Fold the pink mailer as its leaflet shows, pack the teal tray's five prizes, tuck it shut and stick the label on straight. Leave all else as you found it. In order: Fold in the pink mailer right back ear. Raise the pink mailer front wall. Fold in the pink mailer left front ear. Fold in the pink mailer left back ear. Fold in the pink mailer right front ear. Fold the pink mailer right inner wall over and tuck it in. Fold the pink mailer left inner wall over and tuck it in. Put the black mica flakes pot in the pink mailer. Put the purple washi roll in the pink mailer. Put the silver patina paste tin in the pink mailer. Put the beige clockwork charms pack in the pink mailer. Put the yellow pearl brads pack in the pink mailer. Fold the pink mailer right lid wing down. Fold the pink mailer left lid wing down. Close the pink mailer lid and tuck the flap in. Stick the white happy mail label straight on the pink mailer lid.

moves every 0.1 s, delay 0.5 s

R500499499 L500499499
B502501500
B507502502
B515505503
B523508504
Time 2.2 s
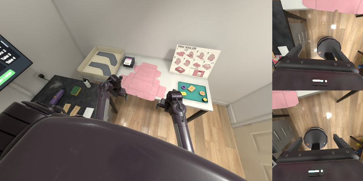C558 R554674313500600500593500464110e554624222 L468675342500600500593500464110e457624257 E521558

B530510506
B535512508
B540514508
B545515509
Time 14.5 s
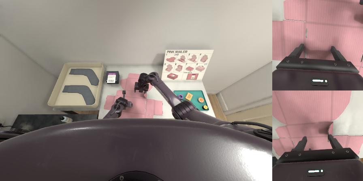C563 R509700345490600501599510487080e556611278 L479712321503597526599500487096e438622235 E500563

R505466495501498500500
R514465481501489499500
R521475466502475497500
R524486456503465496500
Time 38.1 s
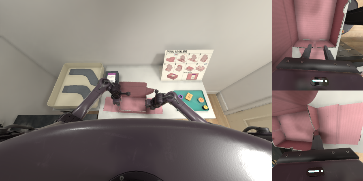C563 R522702313470595508595531493000e586616248 L465697320499600491491490401043e425616264 E500563

R491498484
R500482493
R510468500499499499526
R528473509498500494500
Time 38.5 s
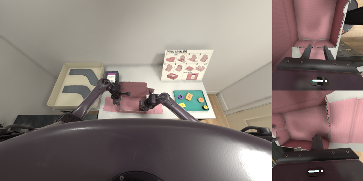C563 R511702309470595508595531493000e582617247 L465698320499600490491490401043e425616264 E500563

R542488513496500489540
R550499516495500488540
R552505517496500489540e507494519 L500508497500500500505
R551513515497500491540 L503508496
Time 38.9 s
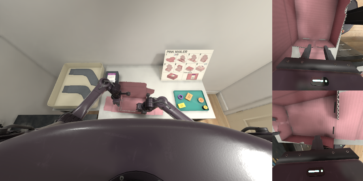C563 R509697305470595508595530493000e584617244 L465698320499600490491490401044e425616264 E500563

R548520514498500493540 L508508495500499499507
R546525513499500496532 L511509495500499499500
R543525513500500497500 L513511495500500499507
R528516509 L512512495
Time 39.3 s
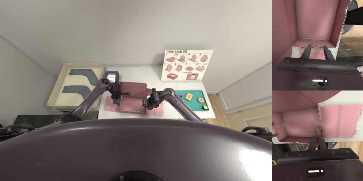C563 R527692310484599503598516491026e586616249 L466698320499600490491490401043e425616264 E500563

L509512495
L504511496
L500510496
hold
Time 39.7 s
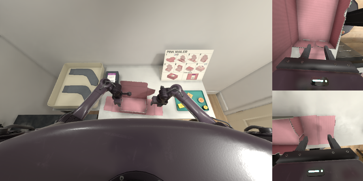C563 R548701316493600500599507491080e592612253 L469697320499600492492492401048e427616264 E500563

hold
R498517495500501500500
R497531491500502500500
R497525492
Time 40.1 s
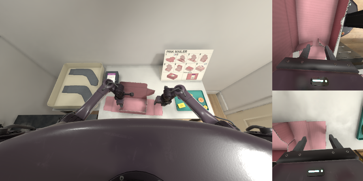C563 R552704318493600500599507491080e592612253 L472698319499600492491492401051e427616263 E500563

R497511498
R493503500
R489502501
hold
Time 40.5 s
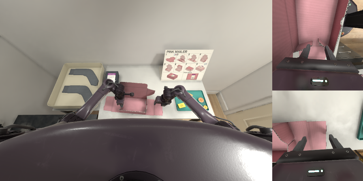C563 R552709316494600500599506490080e590613252 L472698319499600491491491401051e428616264 E500563

R492501500
hold
hold
hold
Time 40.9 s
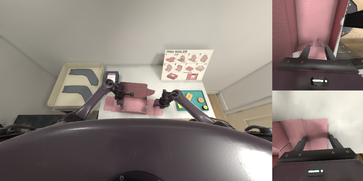C563 R551713315495600501599505489081e589613253 L472698319499600492491492401051e428616264 E500563

R494499500
R493494500
R492487500
R489480501
R485476501
R480475501
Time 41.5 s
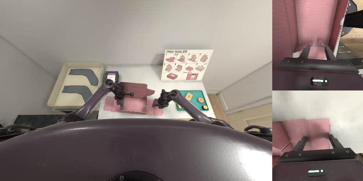C563 R550713316496600500599504489082e588614253 L472698319499600491491491401051e427616264 E500563

R479480501
R493497500
R509514498
R515526498
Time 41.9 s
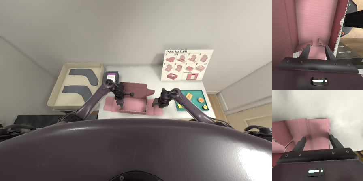C563 R548707316495600500599505489082e589613252 L472698319499600491491491401051e427616264 E500563

R514529498
R509519499
hold
hold
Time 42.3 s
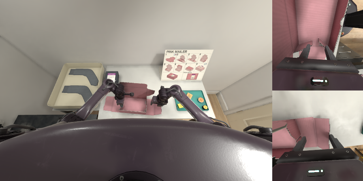C563 R546702316495600501599505489081e589614252 L472698319500600491491491401051e428616264 E500563

hold
R494501502
R489501505
R488492504e497500506
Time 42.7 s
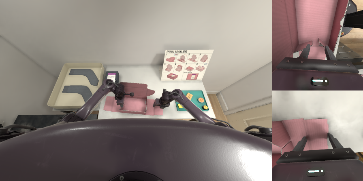C563 R551712315494600500599506489080e590613252 L472698319500600491491491401051e428616264 E500563

R488481503
R484476502
R481478502
R479482502
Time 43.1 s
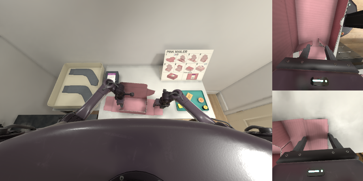C563 R550712316494600501599506489080e588614253 L472698319500600491491491401051e428616264 E500563

R478485502500500501483
R482489502
R488493501500499502465
R495501501501500503500
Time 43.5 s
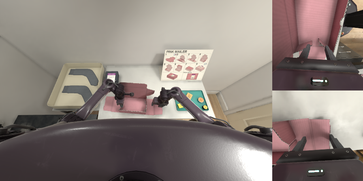C563 R547706317495600500599505489082e588613253 L472698319499600491491491401052e427616264 E500563

R500508500501500503460
R504513499500500503466
R505514499500500503464
R507510499
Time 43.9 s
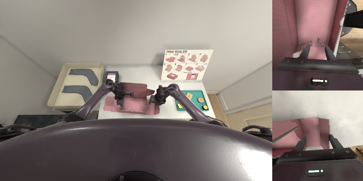C563 R540699317495600500599505489080e585615254 L472698319500600491491491401052e428616264 E500563

R507510499500500503480
R505506500
hold
hold
